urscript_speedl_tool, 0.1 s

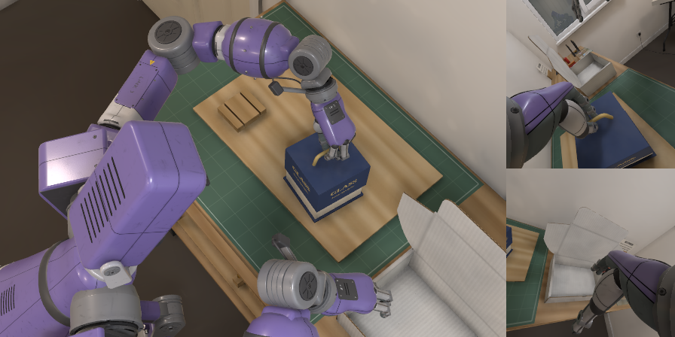R 123 1163 361, 0 100 0, 99 0 15, 96, tips 15 -12 123, 21 106 124, 4 106 125, -13 107 122. L 120 1285 729, 0 100 0, -53 0 85, 3, tips 15 -37 124, 24 -54 125, 6 -56 124, -11 -43 56. Base. Camera 1463, -3 88 47, 100 3 0

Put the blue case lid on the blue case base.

speedl(in_tool([0.000, 0.000, 0.000, 0.00, 0.00, 0.00]), a=5) # right
rq_move(0) # right
set_thumb([0.000, 0.000, 0.000]) # right
set_index([0.000, 0.000, 0.000]) # right
set_middle([0.000, 0.000, 0.000]) # right
set_ring([0.000, 0.000, 0.000]) # right
speedl(in_tool([0.000, -0.001, 0.019, 0.00, 0.00, 0.00]), a=5) # left
rq_move(255) # left
set_thumb([0.000, 0.000, 0.000]) # left
set_index([0.000, 0.000, 0.000]) # left
set_middle([0.000, 0.000, 0.000]) # left
set_ring([0.000, 0.000, 0.000]) # left
set_base([0.000, 0.000, 0.00])
